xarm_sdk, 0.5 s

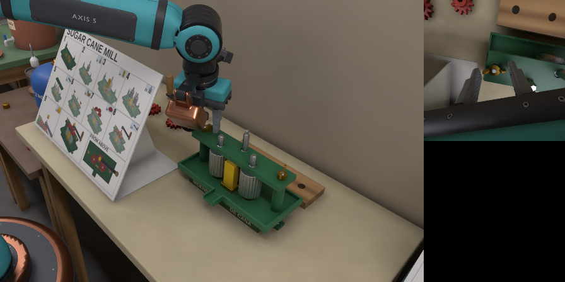R 597 -311 146, 17 11 -98, 51 -86 0, 46. Base. Camera 173 -874 591, 51 64 -57, 80 -60 4
arm.set_servo_cartesian([597.3, -311.0, 145.5, -179.8, -11.6, 30.5])
arm.set_gripper_position(354)
base.move(0.0, 0.0, 0.0)

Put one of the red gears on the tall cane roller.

arm.set_servo_cartesian([601.3, -306.1, 168.4, -180.2, -11.2, 33.8])
arm.set_gripper_position(385)
base.move(0.1, 0.1, 0.0)
